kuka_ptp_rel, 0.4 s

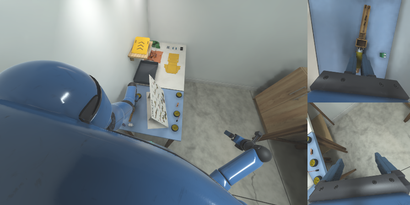R joints 29 0 106 23 -80 153, 510 -363 994, 55 13 -83, 2 -99 -14, 94. L joints 34 27 43 -5 -89 -13, 407 461 829, -31 -12 -94, -35 94 0, 17. Torso joints 824. Base. Camera 85 32 1734, 43 26 -86, 52 -86 0

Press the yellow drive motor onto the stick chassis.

R: PTP_REL {A1 -0.17, A2 0.07, A3 -0.04, A4 -0.13, A5 0.00, A6 0.16}
L: PTP_REL {A1 0.00, A2 1.23, A3 -3.16, A4 0.00, A5 1.86, A6 0.15}
L: GRIP(0.1)
